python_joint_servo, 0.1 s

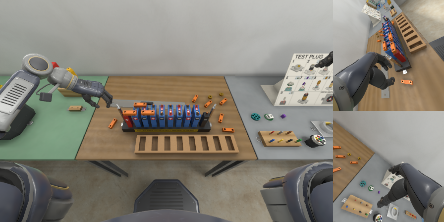R joints 87 96 -61 67 96 -83 -18, 450 -567 354, 0 -1 -100, 100 1 0, 96, tips 15 -12 123, 21 106 124, 4 106 125, -13 107 122, -28 104 102. L joints 69 76 -77 85 109 -85 -64, 458 291 181, 0 -2 -100, -20 98 -2, 30, tips 15 -25 124, 24 -69 125, 6 -69 125, -10 -40 66, -22 -39 60. Torso joints 576. Base. Head 0 54. Camera 106 -1 627, 58 0 -81, 0 -100 0
right.servo_j([1.510, 1.671, -1.070, 1.165, 1.668, -1.453, -0.317])
right.gripper.move(0.096)
right.move_thumb(0.015, -0.012, 0.123)
right.move_index(0.021, 0.106, 0.124)
right.move_middle(0.004, 0.106, 0.125)
right.move_ring(-0.013, 0.107, 0.122)
right.move_little(-0.028, 0.104, 0.102)
left.servo_j([1.212, 1.332, -1.336, 1.478, 1.906, -1.485, -1.119])
left.gripper.move(0.030)
left.move_thumb(0.015, -0.025, 0.124)
left.move_index(0.024, -0.069, 0.125)
left.move_middle(0.006, -0.069, 0.125)
left.move_ring(-0.010, -0.040, 0.066)
left.move_little(-0.022, -0.039, 0.060)
torso.move(0.576)
base.move(0.000, 0.000, 0.000)
head.move(-0.001, 0.949)

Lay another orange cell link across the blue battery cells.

right.servo_j([1.511, 1.670, -1.071, 1.165, 1.668, -1.452, -0.318])
left.servo_j([1.163, 1.302, -1.382, 1.360, 1.905, -1.546, -1.345])
left.move_thumb(0.015, -0.024, 0.124)
left.move_index(0.024, -0.068, 0.125)
left.move_little(-0.021, -0.039, 0.059)
